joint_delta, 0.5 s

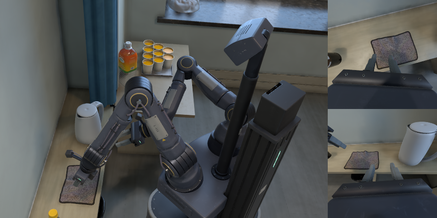R joints -5 80 48 115 21 -57 101, 405 216 154, 57 67 -47, 76 -64 0, 45. L joints -4 25 -59 122 68 18 95, 352 475 136, 35 17 -92, 43 -90 0, 35. Torso joints 171. Camera -473 954 1403, 48 -56 -67, -71 -70 9

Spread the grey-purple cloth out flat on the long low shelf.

R500500500500500500500500 L438726508353510554736474
